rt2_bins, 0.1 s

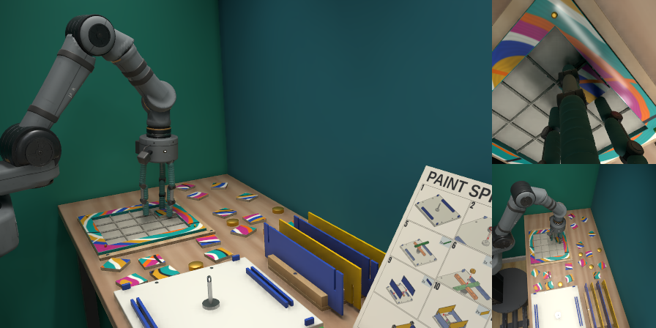R 514 124 30, -9 0 -100, 100 0 -9, 57. Base. Camera 138 -1195 522, 42 87 -27, 89 -45 -5

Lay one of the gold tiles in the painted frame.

0 128 128 127 128 128 128 146 128 128 128
